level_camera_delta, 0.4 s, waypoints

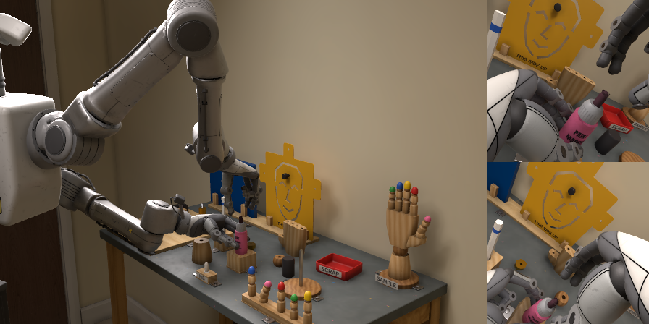R -18 525 1538, 0 100 0, 75 0 66, 49, tips 13 18 134, 25 83 136, 7 83 135, -11 44 71. L -22 628 1541, 75 42 -51, -56 0 -83, 24, tips 15 -30 134, 25 -70 136, 7 -70 135, -11 -47 60. Base. Camera 1521, 0 25 97, 100 2 0

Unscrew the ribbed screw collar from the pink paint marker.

R502531500500500500485t502508500i500491500m500491500r500500499 L500500500500500500486t504455478i498524490m499523489r500500500 B501500500
